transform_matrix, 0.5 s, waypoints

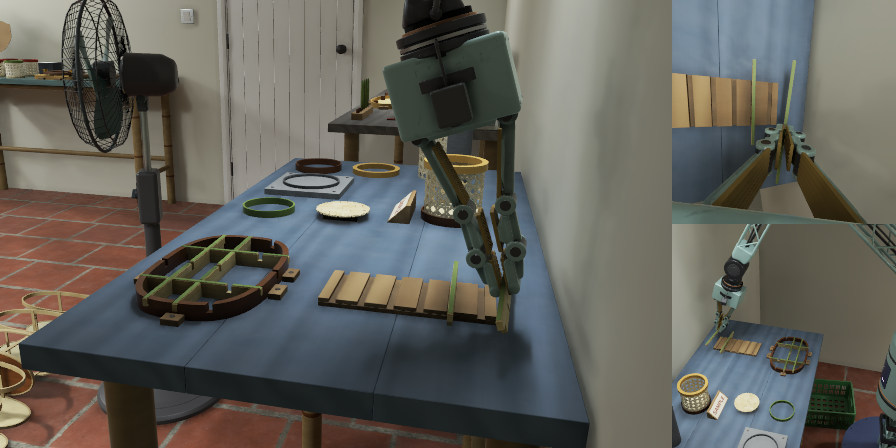R 905 -50 67, 32 -3 -95, 94 -9 32, 5. Camera 856 -691 310, -19 93 -30, 98 21 2
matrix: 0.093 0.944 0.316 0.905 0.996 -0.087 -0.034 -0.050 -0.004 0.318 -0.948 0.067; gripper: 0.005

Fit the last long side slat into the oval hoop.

matrix: 0.038 0.994 0.100 0.697 0.999 -0.037 -0.007 -0.024 -0.004 0.100 -0.995 0.070; gripper: 0.000
